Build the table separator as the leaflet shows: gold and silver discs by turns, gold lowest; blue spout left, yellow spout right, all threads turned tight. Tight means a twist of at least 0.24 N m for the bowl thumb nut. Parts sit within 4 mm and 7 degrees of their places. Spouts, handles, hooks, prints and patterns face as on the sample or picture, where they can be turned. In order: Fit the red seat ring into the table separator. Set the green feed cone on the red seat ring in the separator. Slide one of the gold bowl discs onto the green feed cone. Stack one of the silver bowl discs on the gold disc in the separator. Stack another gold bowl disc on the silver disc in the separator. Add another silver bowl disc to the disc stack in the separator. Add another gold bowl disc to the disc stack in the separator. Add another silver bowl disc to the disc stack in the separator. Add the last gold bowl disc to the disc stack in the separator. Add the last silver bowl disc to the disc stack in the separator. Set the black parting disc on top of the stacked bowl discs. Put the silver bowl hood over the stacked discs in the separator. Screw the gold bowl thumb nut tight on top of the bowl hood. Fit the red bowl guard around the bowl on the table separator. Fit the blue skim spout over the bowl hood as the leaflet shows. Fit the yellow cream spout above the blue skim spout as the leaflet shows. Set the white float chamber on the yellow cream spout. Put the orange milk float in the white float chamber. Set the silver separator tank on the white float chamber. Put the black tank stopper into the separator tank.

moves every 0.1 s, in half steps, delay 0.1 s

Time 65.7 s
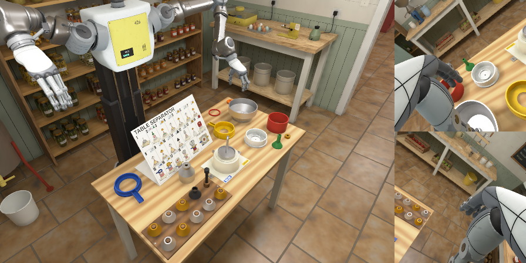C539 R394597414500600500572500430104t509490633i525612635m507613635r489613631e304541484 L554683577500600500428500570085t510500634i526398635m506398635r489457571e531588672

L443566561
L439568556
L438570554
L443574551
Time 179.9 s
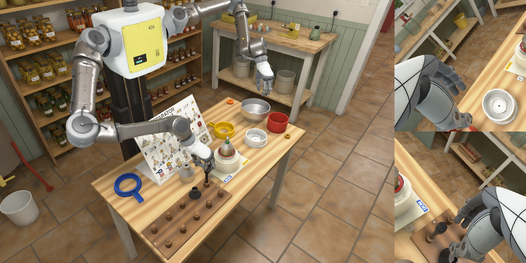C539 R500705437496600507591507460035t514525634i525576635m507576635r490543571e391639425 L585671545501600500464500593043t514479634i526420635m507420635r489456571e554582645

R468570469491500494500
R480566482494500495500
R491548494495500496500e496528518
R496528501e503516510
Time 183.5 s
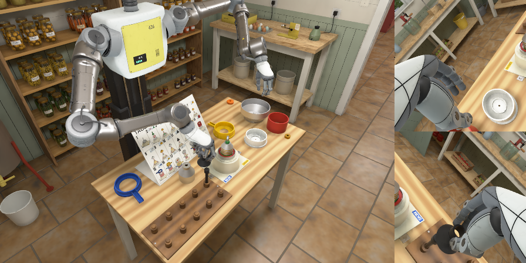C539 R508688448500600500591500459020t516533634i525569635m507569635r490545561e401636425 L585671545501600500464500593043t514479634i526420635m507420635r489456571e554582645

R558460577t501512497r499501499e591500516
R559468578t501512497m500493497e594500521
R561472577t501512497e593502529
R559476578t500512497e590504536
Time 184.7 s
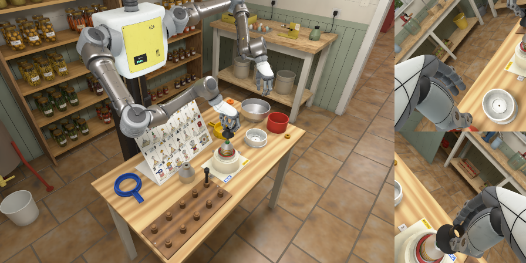C539 R535684482500600500591500459021t516532634i525569635m507569635r489546560e438641441 L584671545501600500464500593043t514479634i526420635m507420635r489456571e554582645

Rt500512497
R497500502t500512497
R496504501499500496500t500512497
R493512500500500493500t500512497
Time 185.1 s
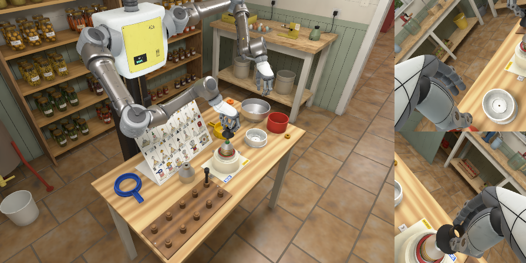C539 R535684483501600500591499459021t516532634i525569635m507569635r489546560e438641441 L585671545500600500464500593043t514479634i526420635m507420635r489456571e554582645

R494532499t500512497
R496552501499500498500t500512497
R497556500t500512497e495522514
R497548500t500512497e495518511
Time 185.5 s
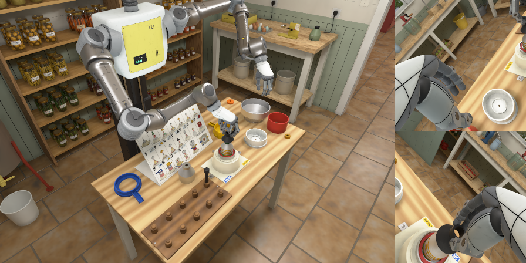C539 R535694483503600499591497459021t516532634i525569635m507569635r489546560e435647443 L585671545501600500464500593043t514479634i526420635m507420635r489456571e554582645

R497534500t500512497e497514510
R496522501t500512497e499510508
R496516501t500512497m500493497
R497512500t500509498i500497499m500495498
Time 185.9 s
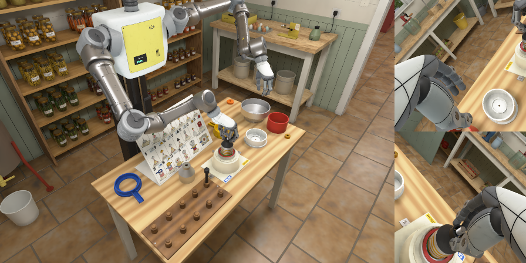C539 R535700483503600499591497459021t516532634i525569635m507569635r489546560e434649445 L585671545501600500464500593043t514479634i526420635m507420635r489456571e554582645

R497506500t500503499i500499499m500498499
R497502500t500499500i500501500m500501500
hold
Ri500501500m500501500
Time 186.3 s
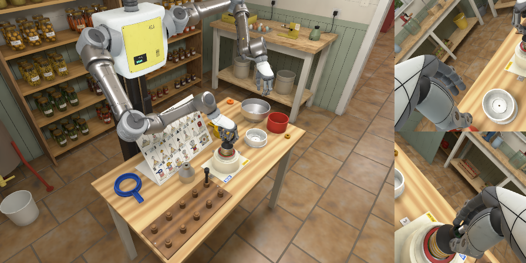C539 R535701482503600499591497459024t515531635i526570635m507571635r489546560e434650445 L585671545501600500464500593043t514479634i526420635m507420635r489456571e554582645

Rt500499500i500501500m500501500
Rt500497500i500503500m500503500
Rt499492499i500507500m500507500r500499503
Rt499494499i500506500m500506500r500499506
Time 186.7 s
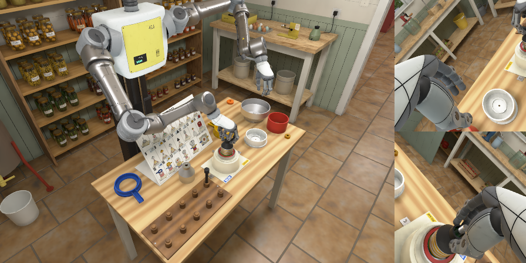C539 R535701482503600499591497459030t515527634i526574635m507574635r489546561e434650445 L585671545501600500464500593043t514479634i526420635m507420635r489456571e554582645

Rm500503500
Rr500499506
R496490501r501499505
R496476501t500499500i500501500m500501500r501499505
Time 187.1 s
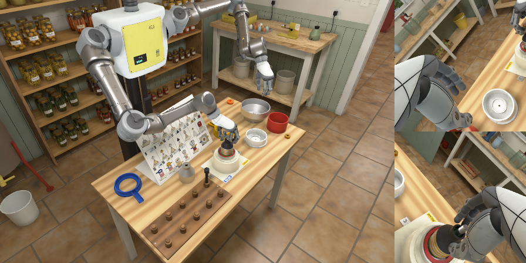C539 R534701483503600499591497459037t514524634i526577635m507577635r489544569e434649445 L585671545501600500464500593043t514479634i526420635m507420635r489456571e554582645

R490452497500498500500t499496500i500505500m500505500
R480430492501494502500t499495500i500506500m500506500e499462468
R454440481501490502500i500504500
R423470469500490503500
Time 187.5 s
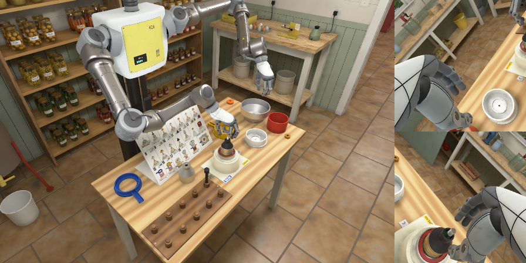C539 R530689481503600500593497463047t513519634i526583635m507583635r490544571e431644438 L585671545500600500464500593043t514479634i526420635m507420635r489456571e554582645

R407504461500492503500
R406530459501492502500e408500465
R409548462501492502500e407504474
R413558464500494503500e407508484
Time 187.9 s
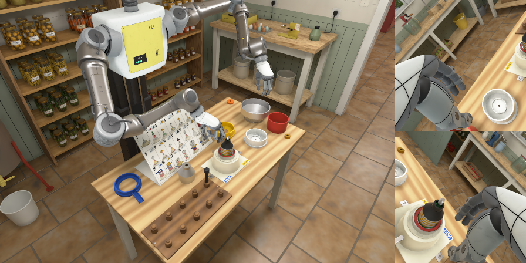C539 R511694472502600500595498469048t513519634i526583635m507583635r490544571e411644430 L584671545501600500464500593043t514479634i526420635m507420635r489456571e554582645

R417560466500494503500e409508490
R417558466501494502500e408504492
R419556467501494502500e415500495
R425552468501496502500e423498499
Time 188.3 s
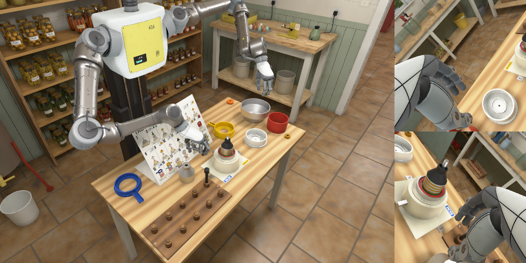C539 R493707464501600500596499473048t513519634i526583635m507583635r490544571e391645429 L585671545500600500464500593043t514479634i526420635m507420635r489456571e554582645

R441540476501496502500e441496501
R461526484e464496501
R480512492
hold
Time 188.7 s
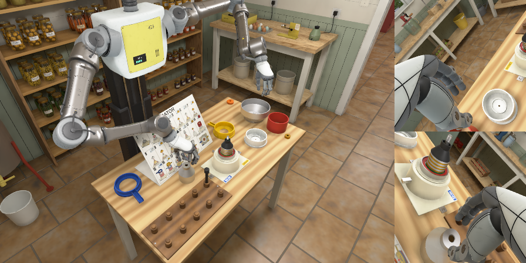C539 R484713460500600500597500475048t513519634i526583635m507583635r490544571e381644429 L584671545501600500464500593043t514479634i526420635m507420635r489456571e554582645

hold
hold
R497508500
R499516498
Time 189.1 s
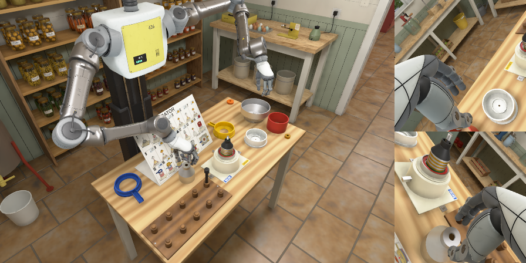C539 R484714460500600500597500475048t513519634i526583635m507583635r490544571e381645429 L585671545501600500464500593043t514479634i526420635m507420635r489456571e554582645

R500524500
R500528500497498500500
R499526498
R497518500500500500500t500502500i500498500m500498500
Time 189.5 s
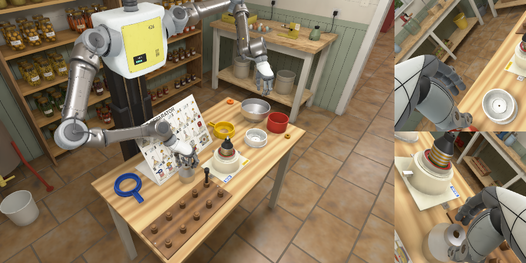C539 R485720460500600499597500476048t513519634i526583635m507583635r490544571e381648431 L585671545501600500464500593043t514479634i526420635m507420635r489456571e554582645

R497510500t501505500i500495500m500495500
Rm500495500
Ri500495500m500495500
Rt500503500i500495500m500495500
